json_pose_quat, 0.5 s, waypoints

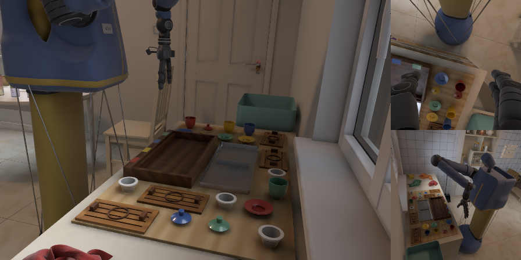R 368 101 243, 0 0 -100, -12 99 0, 152, tips 0 -92 177, 15 90 178, -15 90 178. Base. Camera 759 -1336 475, -15 94 -30, 98 17 4
{"arm": {"position": [0.368, 0.101, 0.243], "rotation": [0.000, -0.060, 0.998, -0.002], "gripper": 0.152, "thumb": [0.000, -0.092, 0.177], "index": [0.015, 0.090, 0.178], "middle": [-0.015, 0.090, 0.178]}, "base": [0.000, 0.000, 0.000]}

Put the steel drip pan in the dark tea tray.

{"arm": {"position": [0.365, 0.097, 0.244], "rotation": [0.001, -0.060, 0.998, -0.001]}, "base": [0.010, 0.018, -0.009]}
